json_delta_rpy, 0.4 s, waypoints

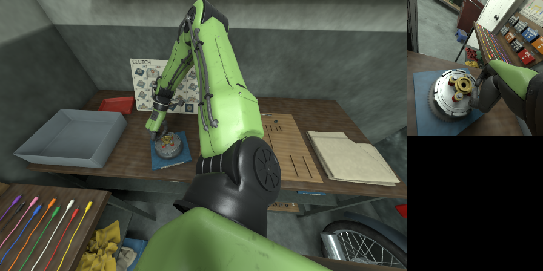R 424 -348 94, 0 1 -100, 14 99 1, 5, tips 18 33 107, 18 62 108, 6 43 74, -10 40 66. Base. Head -66 52. Camera 80 -69 611, 25 -56 -79, -91 -41 0

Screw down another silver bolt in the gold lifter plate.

{"arm": {"position": {"x": -0.4, "y": 1.5, "z": 0.1}, "rotation": {"roll": -0.8, "pitch": -0.2, "yaw": 26.3}, "thumb": {"thumb_x": 0.0, "thumb_y": -0.2, "thumb_z": -0.8}, "index": {"index_x": -0.2, "index_y": 0.2, "index_z": 0.6}, "middle": {"middle_x": -0.1, "middle_y": 0.2, "middle_z": 0.3}, "ring": {"ring_x": 0.0, "ring_y": 0.0, "ring_z": 0.1}}}
